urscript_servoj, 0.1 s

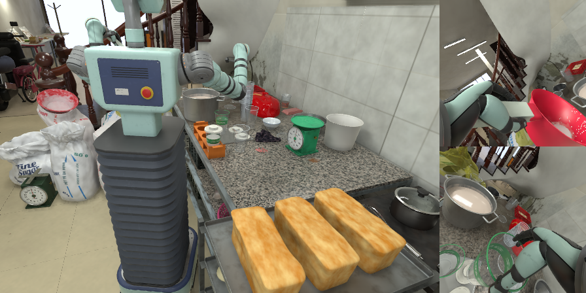R joints 44 37 8 82 67 -113 40, 582 -395 373, 0 1 -100, 100 -6 0, 81, tips 12 -10 103, 18 88 104, 3 86 106. L joints 51 21 24 114 68 -126 52, 540 306 549, 47 -19 -86, -88 -6 -47, 27, tips 12 -18 105, 18 -57 106, 4 -58 105. Torso joints 373. Base. Camera -989 -380 731, 88 5 -47, 7 -100 3
servoj([0.7682, 0.6383, 0.1439, 1.4346, 1.1693, -1.9649, 0.7048]) # right
rq_move(0) # right
set_thumb([0.012, -0.010, 0.103]) # right
set_index([0.018, 0.088, 0.104]) # right
set_middle([0.003, 0.086, 0.106]) # right
servoj([0.8864, 0.3647, 0.4262, 1.9810, 1.1894, -2.2072, 0.9044]) # left
rq_move(171) # left
set_thumb([0.012, -0.018, 0.105]) # left
set_index([0.018, -0.057, 0.106]) # left
set_middle([0.004, -0.058, 0.105]) # left
set_torso([0.373])
set_base([0.000, 0.000, 0.0000])

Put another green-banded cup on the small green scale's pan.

servoj([0.7924, 0.7152, 0.1834, 1.3247, 1.1155, -1.9249, 0.7075]) # right
rq_move(34) # right
set_thumb([0.013, 0.006, 0.107]) # right
set_index([0.017, 0.079, 0.107]) # right
set_middle([0.003, 0.082, 0.106]) # right
servoj([0.8867, 0.3649, 0.4267, 1.9811, 1.1891, -2.2060, 0.9041]) # left
rq_move(218) # left
set_thumb([0.014, -0.037, 0.100]) # left
set_index([0.017, -0.044, 0.102]) # left
set_middle([0.003, -0.052, 0.102]) # left
set_base([0.000, 0.000, 0.0004])
